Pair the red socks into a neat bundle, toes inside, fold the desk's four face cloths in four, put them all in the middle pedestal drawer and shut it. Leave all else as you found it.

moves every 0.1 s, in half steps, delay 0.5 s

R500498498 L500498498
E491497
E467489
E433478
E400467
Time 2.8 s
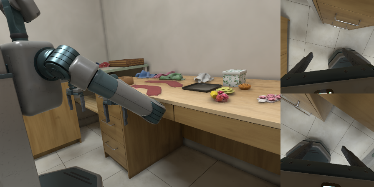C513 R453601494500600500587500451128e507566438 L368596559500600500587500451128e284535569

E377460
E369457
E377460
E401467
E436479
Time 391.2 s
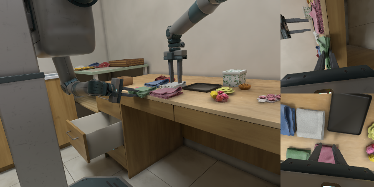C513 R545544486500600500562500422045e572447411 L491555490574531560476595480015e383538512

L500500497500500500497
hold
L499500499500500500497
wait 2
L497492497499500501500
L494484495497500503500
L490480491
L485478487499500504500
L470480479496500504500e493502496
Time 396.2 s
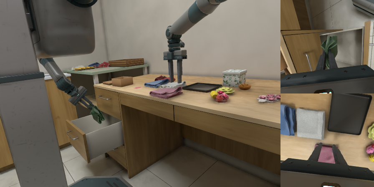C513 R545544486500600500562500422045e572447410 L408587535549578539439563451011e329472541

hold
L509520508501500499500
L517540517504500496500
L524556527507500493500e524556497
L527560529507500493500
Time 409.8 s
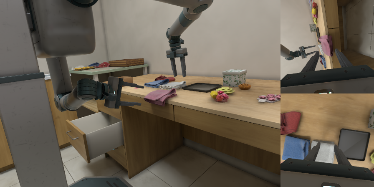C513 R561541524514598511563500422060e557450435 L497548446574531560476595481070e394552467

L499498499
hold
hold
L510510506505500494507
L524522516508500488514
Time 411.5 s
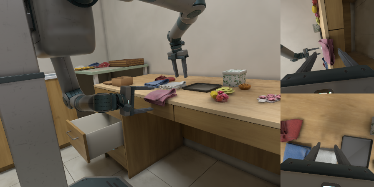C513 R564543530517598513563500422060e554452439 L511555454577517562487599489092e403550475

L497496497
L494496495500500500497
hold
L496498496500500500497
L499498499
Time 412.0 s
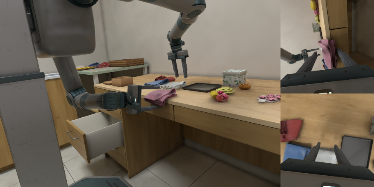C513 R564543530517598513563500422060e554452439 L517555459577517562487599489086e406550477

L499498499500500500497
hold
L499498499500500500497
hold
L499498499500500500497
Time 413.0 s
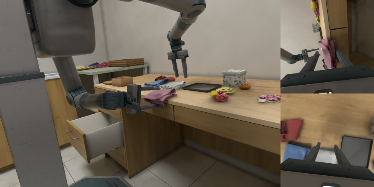C513 R564543530517598513563500422060e554452439 L516555458577518562486598489071e405550477

L499498499500500500497
L499498499500500500500
L499498499500500500497
hold
L499498499500500500497
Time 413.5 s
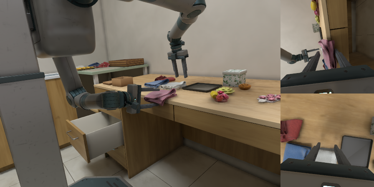C513 R564543530517598513563500422060e554452439 L516555458577517562487598489065e405550477

hold
L500498500500500500497
hold
L500498500500500500497
hold
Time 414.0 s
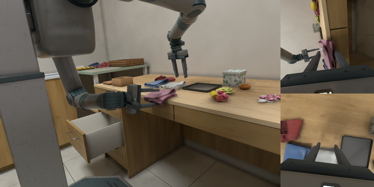C513 R564543530517598513563500422060e554452439 L516555458577517562487598489056e405550477

L499498499500500500497
hold
L499500499500500500497
hold
L499500499500500500497
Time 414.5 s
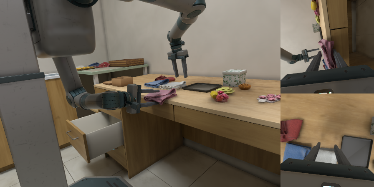C513 R564543530517598513563500422060e554452439 L516555458577517562486598489050e405550477

hold
L497498500500500500497
hold
L497498500501500499497
L499498499
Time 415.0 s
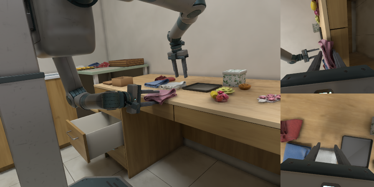C513 R564543530517598513563500422060e554452439 L516555458577518562486598489041e405550477

L499498499500500500497e507498507
L499498499500500500500
L500498500500500500497
hold
L499498499500500500497
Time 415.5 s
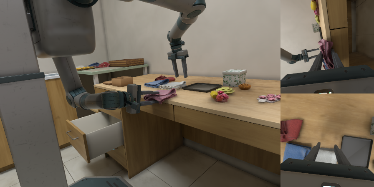C513 R564543530517598513563500422060e554452439 L516555458577517562486598489035e405550477

hold
L499498499500500500497
hold
L499498499500500500497
hold
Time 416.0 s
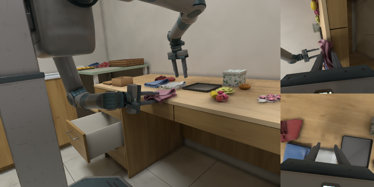C513 R564543530517598513563500422060e554452439 L516555458577517562487599489027e406550478

L499498499500500500497
hold
L499500499500500500497
hold
L499500499500500500497
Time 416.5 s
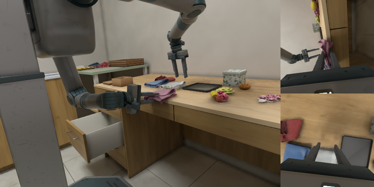C513 R564543530517598513563500422060e554452439 L516555458577517562486598489021e406550477

hold
L499498499500500500497
hold
L499498499500500500497
hold
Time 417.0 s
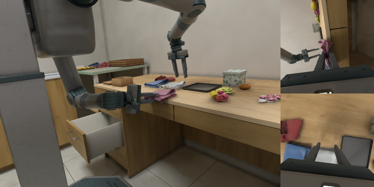C513 R564543530517598513563500422060e554452439 L516555458577517562486598489015e406550477

L500498500500500500497
hold
L499498499500500500497
L499500499
L499500499500500500497
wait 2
L499498499503500497517
L497498497505500494532
L494500495509500490500
L491502495512500487515
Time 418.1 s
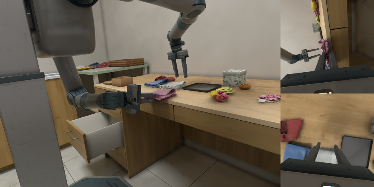C513 R564543530517598513563500422060e554452439 L516555458577517562486598489013e406550477

L490502494513500482500
L490502491516500479507
L490504491517500478500
L491504492519500479508
L493506493519502479500
L494506495520502478508
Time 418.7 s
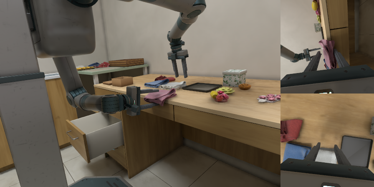C513 R564543530517598513563500422060e554452439 L515555458577509563493600494060e405550477

L493508496520500475500
L494508495520500475500
L496506496514500481500
L497502497508500491500
hold
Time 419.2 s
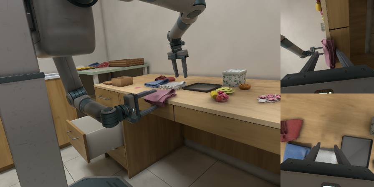C513 R564543530517598513563500422060e554452439 L514556456578489562508599507083e406550477

hold
hold
hold
hold
L499498501
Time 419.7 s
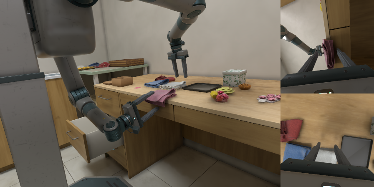C513 R564543530517598513563500422060e554452439 L513558456575472560522596517083e409550475

hold
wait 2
L503498503499500501500
L506496505497500503500e509498508
L507494507496500504500
L507492504
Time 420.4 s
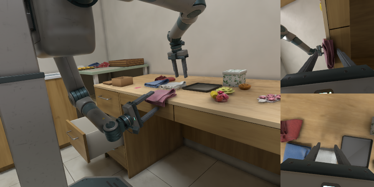C513 R564543530517598513563500422060e554452439 L513558456575472560521596517083e409550475

L504490501
L501486501
L500482500
L499482499
L497484497
L496488496
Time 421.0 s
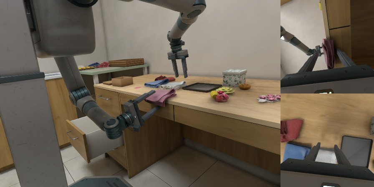C513 R564543530517598513563500422060e554452439 L514557457576475561519597516083e409549477

L491490495
L490492494
L488494492
L490492491
L491492492
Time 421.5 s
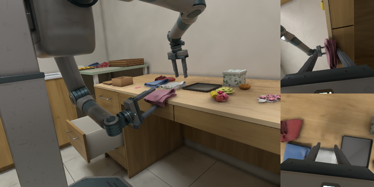C513 R564543530517598513563500422060e554452439 L514554457576475561519597515083e409549478

L491490492
L493490493
L493490493
L493490493
L493490493
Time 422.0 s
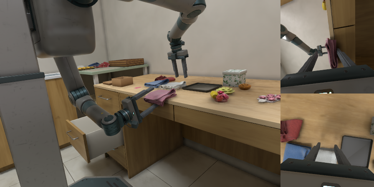C513 R564543530517598513563500422060e554452439 L512553455576475561519597515083e408550477

hold
L497494497
hold
hold
hold
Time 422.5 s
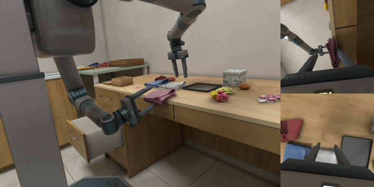C513 R564543530517598513563500422060e554452439 L511551454576475561519597515083e407550477

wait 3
L499498499
hold
hold
L499494499499498501497
L499490499
L500488500499498501497
L503490503
L507496507500500500497
L512502511
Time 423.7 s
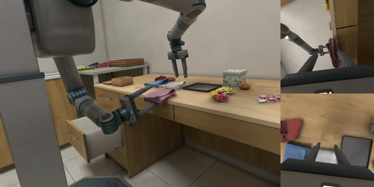C513 R564543530517598513563500422060e554452439 L511550454576475561519597516083e407550477

L513506512500500500497
L512508511
L509508508499500501497
L506506505
L503502503499500501497
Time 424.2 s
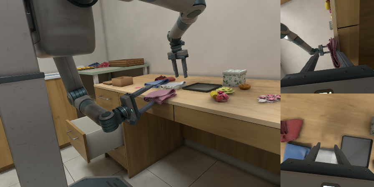C513 R564543530517598513563500422060e554452439 L512549455575477562518597515074e407550477

hold
L500500500499500501497
hold
L499498499500500500497
hold
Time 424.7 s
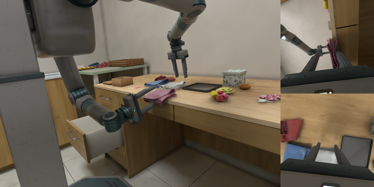C513 R564543530517598513563500422060e554452439 L514551457575477562518597514065e408549477

L499498499500500500497
hold
L499498499500500500497
hold
L499498499501500499497
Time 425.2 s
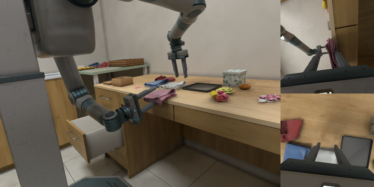C513 R564543530517598513563500422060e554452439 L514551457575478562517598514059e408549477

Le507498507
L499500499500500500497
hold
L500498500500500500497
hold
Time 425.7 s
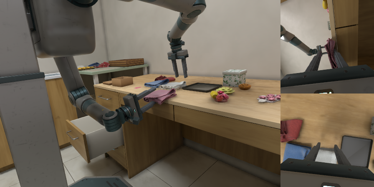C513 R564543530517598513563500422060e554452439 L514551457575478562517598514050e408549477

hold
hold
hold
L499500501499500501497
L500502503497502503500
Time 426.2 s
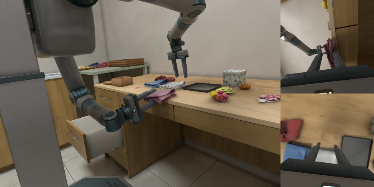C513 R564543530517598513563500422060e554452439 L514551457576478562517598514044e409549478

L503504503496502504497
L503506503495502506500
L503506503492500509497
L501506501491500510500
L501504501491500510497
L500504500492500509500
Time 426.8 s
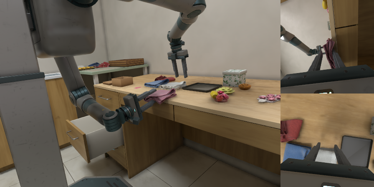C513 R564543530517598513563500422060e554452439 L514551457576479562516598513038e408549478

L500502500493500507497
hold
L500498500499500501497
hold
L499498499500500500497
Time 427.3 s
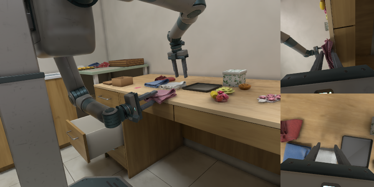C513 R564543530517598513563500422060e554452439 L515552458577488562510599507032e407549478

hold
L499498499500500500497
hold
L499498499501500499497
hold
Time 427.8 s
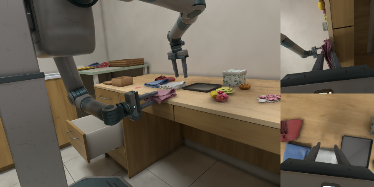C513 R564543530517598513563500422060e554452439 L515553458578491562507600505023e407550478

L499500499500500500497
hold
L500498500500500500497
hold
L499498499500500500497
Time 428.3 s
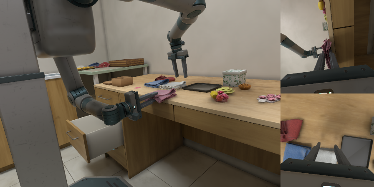C513 R564543530517598513563500422060e554452439 L515553458578491562507600505018e407550478

hold
L494496498497500503497
L488492492495500506500
L479486487491500510497
L469484481487500515500
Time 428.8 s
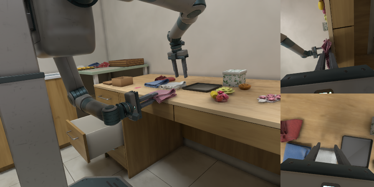C513 R564543530517598513563500422060e554452439 L515553458578491562507600506013e407550478

L456484477486500519500e468504491
L442484475484500521500e460504488
L423488475484500521500e447504488
L408490477483500519500e433502489
L400492486483500519500e426500493
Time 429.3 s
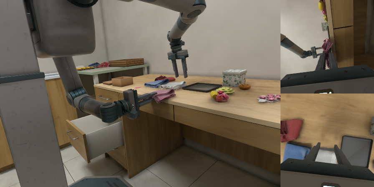C513 R564543530517598513563500422060e554452439 L513551456578498563502600501012e404550477

L399492496483500519500e425498500
L406496510486498519500e427494510
L414502522487498518500e430490521
L417508536488498516500e429486536
L415514548487500515500e425480551
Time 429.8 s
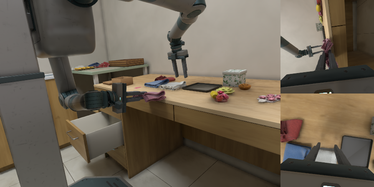C513 R564543530517598513563500422060e554452439 L497549451577518561486598489012e392551475

L410520557488500513500e419472565
L406526564488500513500e413462575
L405530571490498515500e410452583
L406534577490498515500e412442590
L407534581490498515500e414434595
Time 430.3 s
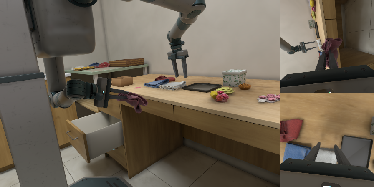C513 R564543530517598513563500422060e554453439 L478550457574534559474594479012e376548480

L409536582491500513500e415424599
L414536582491500513500e422418597
L420536581491498513500e432412595
L427536580489498512500e442410587
L432536576489498512500e448408583
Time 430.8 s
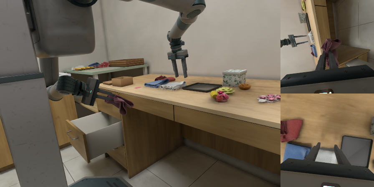C513 R564543530517598513563500422060e554452439 L459556472570546555464589471012e357538498

L435536573491500513500e454408577
L438536573491500513500e460408569
L439536572491500513500e464408565
L441538570491500510500e470410559
L442540569491500510500
